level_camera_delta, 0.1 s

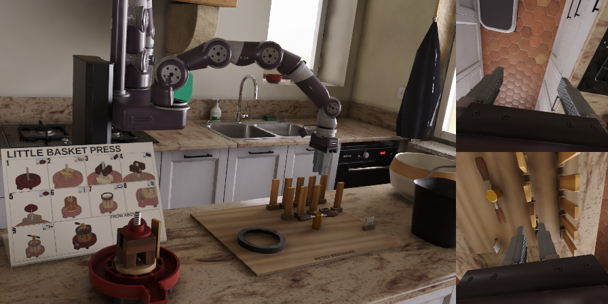R 362 443 1541, -1 100 -1, -48 0 88, 22. L -354 271 2093, 0 100 0, -50 0 87, 94. Base. Camera 623, 2 26 97, 100 -10 0

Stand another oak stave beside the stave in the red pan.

R503506504501499499500 L500500499 B500500500
